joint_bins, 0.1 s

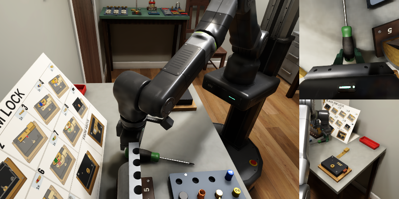R joints -14 64 48 0 67 59, 737 104 15, 0 0 -100, 71 71 0, 33. Torso joints 415. Base. Camera 942 434 489, -50 -65 -58, -81 59 3

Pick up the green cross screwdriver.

128 128 128 128 128 128 65 128 128 128 128
